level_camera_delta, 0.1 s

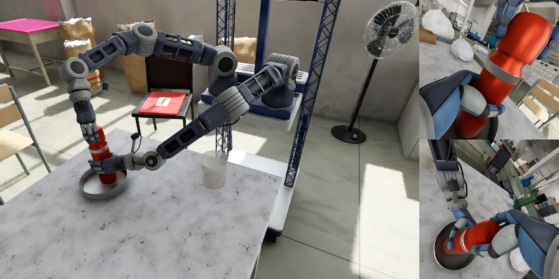R -393 478 720, 1 100 2, 39 2 -92, 50, tips 14 8 105, 17 69 105, 4 72 105, -10 66 102. L -405 588 727, -75 21 63, 65 0 76, 50, tips 13 -11 104, 17 -76 107, 3 -70 105, -11 -73 102. Camera 690, 0 57 82, 100 1 0

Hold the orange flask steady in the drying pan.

R501503501500500500485t502540488i500476495m500486498r500495499 L500500500500500500485t502463489i500513501m500516496r500505500
